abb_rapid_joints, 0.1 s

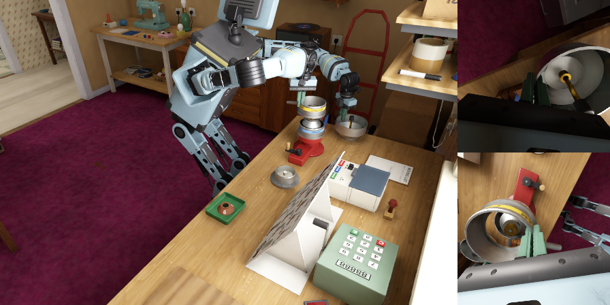R joints 143 25 -103 100 112 -85 137, 477 -85 1016, -1 -1 -100, -91 -41 2, 2. L joints 116 26 -100 64 93 -79 85, 637 209 830, 0 0 -100, 73 -68 0, 4. Torso joints 387. Base. Camera 790 -1383 1687, -38 72 -58, 90 44 -3
T_ROB_R: MoveAbsJ [143.3,24.8,-103.2,100.0,112.4,-85.0,137.0], vmax, fine, tool0;
T_ROB_R: g_MoveTo 2.4;
T_ROB_L: MoveAbsJ [115.8,25.7,-100.3,63.5,92.8,-78.7,84.6], vmax, fine, tool0;
T_ROB_L: g_MoveTo 3.9;
Set_torso [386.5];
Set_base [0.0,0.0,0.0];

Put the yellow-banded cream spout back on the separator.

T_ROB_R: MoveAbsJ [142.1,21.6,-102.7,97.8,111.7,-84.2,137.9], vmax, fine, tool0;
T_ROB_R: g_MoveTo 0.4;
T_ROB_L: MoveAbsJ [115.8,25.6,-100.3,63.5,92.9,-78.8,84.6], vmax, fine, tool0;
T_ROB_L: g_MoveTo 0.0;
Set_base [-0.1,-0.1,0.0];
